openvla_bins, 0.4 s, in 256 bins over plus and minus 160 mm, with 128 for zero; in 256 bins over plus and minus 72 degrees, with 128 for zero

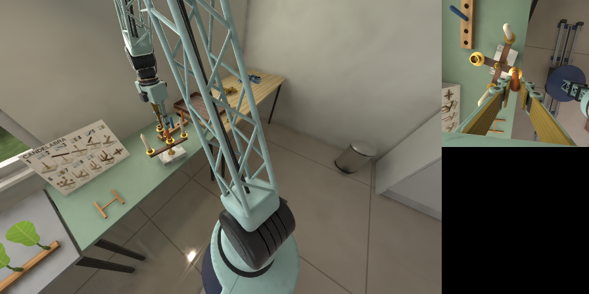R -318 -126 831, 0 69 72, 80 43 -42, 20. Base. Camera 1602, 0 -69 -73

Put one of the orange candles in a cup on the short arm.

128 133 133 128 128 128 1 128 128 128
